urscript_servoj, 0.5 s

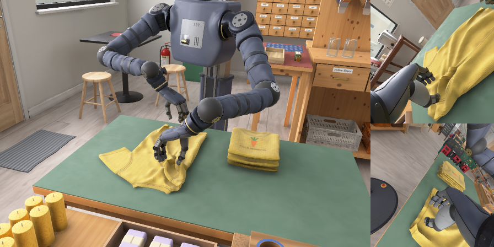R joints 59 19 -86 107 78 -58 -30, 326 92 63, -1 2 -100, -37 93 2, 36, tips 15 21 124, 21 72 125, 4 73 125, -13 73 122, -28 75 109. L joints 39 41 -29 73 84 -76 -73, 588 290 63, 14 -3 -99, -22 97 -6, 36, tips 15 -21 124, 21 -73 125, 4 -72 125, -13 -73 122, -27 -75 110. Torso joints 697. Base. Camera 1229 832 583, -72 -55 -43, -62 78 3
servoj([1.0248, 0.3255, -1.4990, 1.8632, 1.3628, -1.0179, -0.5232]) # right
rq_move(159) # right
set_thumb([0.015, 0.021, 0.124]) # right
set_index([0.021, 0.072, 0.125]) # right
set_middle([0.004, 0.073, 0.125]) # right
set_ring([-0.013, 0.073, 0.122]) # right
set_little([-0.028, 0.075, 0.109]) # right
servoj([0.6775, 0.7127, -0.5003, 1.2703, 1.4713, -1.3239, -1.2732]) # left
rq_move(159) # left
set_thumb([0.015, -0.021, 0.124]) # left
set_index([0.021, -0.073, 0.125]) # left
set_middle([0.004, -0.072, 0.125]) # left
set_ring([-0.013, -0.073, 0.122]) # left
set_little([-0.027, -0.075, 0.110]) # left
set_torso([0.697])
set_base([0.000, 0.000, 0.0000])

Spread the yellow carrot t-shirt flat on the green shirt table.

servoj([1.0345, 0.0728, -1.5518, 1.7376, 1.2508, -1.0157, -0.3607]) # right
rq_move(155) # right
set_index([0.021, 0.073, 0.125]) # right
set_ring([-0.013, 0.074, 0.122]) # right
servoj([0.7370, 0.7029, -0.4757, 1.1070, 1.4619, -1.2958, -1.3141]) # left
rq_move(155) # left
set_thumb([0.015, -0.020, 0.124]) # left
set_index([0.021, -0.072, 0.125]) # left
set_middle([0.004, -0.073, 0.125]) # left
set_ring([-0.013, -0.074, 0.122]) # left
set_little([-0.027, -0.076, 0.110]) # left
set_torso([0.696])
set_base([0.000, 0.000, 0.0001])
